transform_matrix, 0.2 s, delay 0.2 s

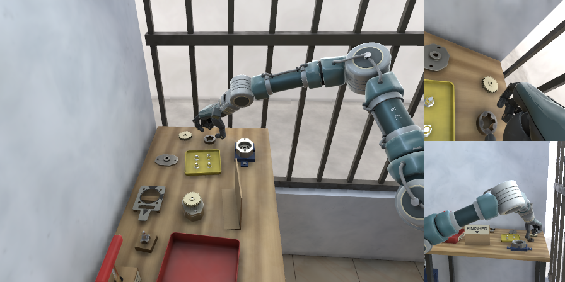R 347 -717 22, 1 -3 -100, 63 -78 3, 30, tips 16 16 107, 16 78 107, 6 44 74, -10 40 66, -21 39 60. Base. Camera 554 82 621, -21 -77 -60, -96 28 -3
matrix: 0.779 0.627 0.011 0.347 0.627 -0.779 -0.031 -0.717 -0.011 0.031 -0.999 0.022; gripper: 0.030; thumb: 0.016 0.016 0.107; index: 0.016 0.078 0.107; middle: 0.006 0.044 0.074; ring: -0.010 0.040 0.066; little: -0.021 0.039 0.060
base: 0.000 0.000 0.000

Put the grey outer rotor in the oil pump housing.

matrix: 0.774 0.633 0.010 0.347 0.633 -0.773 -0.030 -0.717 -0.011 0.029 -1.000 -0.007; index: 0.016 0.078 0.108
